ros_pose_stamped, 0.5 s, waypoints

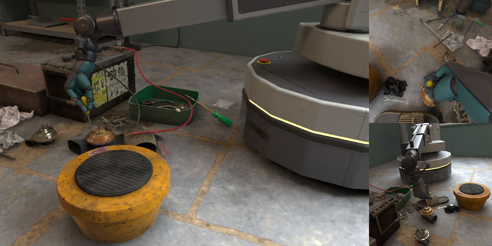R 774 -185 153, -35 50 -79, 81 -26 -52, 0, tips 16 48 121, 26 61 123, 5 37 116, -8 29 64, -17 31 56. Camera 793 685 517, -31 -84 -45, -94 34 3
pose: {position: {x: 0.7739, y: -0.1847, z: 0.1530}, orientation: {x: -0.793, y: -0.517, z: 0.008, w: 0.322}}
gripper: {position: 0.0000}
thumb: {thumb_x: 0.0163, thumb_y: 0.0478, thumb_z: 0.1209}
index: {index_x: 0.0259, index_y: 0.0606, index_z: 0.1225}
middle: {middle_x: 0.0047, middle_y: 0.0371, middle_z: 0.1161}
ring: {ring_x: -0.0078, ring_y: 0.0286, ring_z: 0.0640}
little: {little_x: -0.0169, little_y: 0.0307, little_z: 0.0564}

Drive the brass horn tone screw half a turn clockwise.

pose: {position: {x: 0.7736, y: -0.1857, z: 0.1509}, orientation: {x: -0.793, y: -0.517, z: 0.008, w: 0.322}}
thumb: {thumb_x: 0.0162, thumb_y: 0.0580, thumb_z: 0.1158}
index: {index_x: 0.0207, index_y: 0.0424, index_z: 0.1165}
middle: {middle_x: 0.0069, middle_y: 0.0506, middle_z: 0.1238}
ring: {ring_x: -0.0079, ring_y: 0.0293, ring_z: 0.0631}
little: {little_x: -0.0161, little_y: 0.0308, little_z: 0.0580}
